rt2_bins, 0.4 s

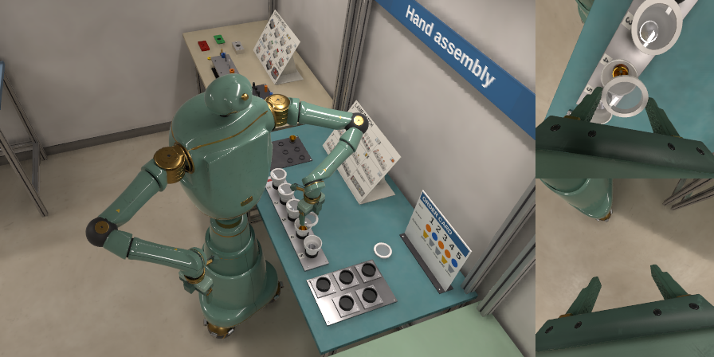R 330 -358 154, -1 0 -100, 96 30 -1, 85. L 320 189 136, 1 0 -100, -3 100 0, 74. Base. Camera 1042 -657 1547, -52 44 -73, 64 77 2

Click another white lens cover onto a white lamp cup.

0 128 128 128 128 128 128 58 121 119 124 128 128 128 98 128 128 128
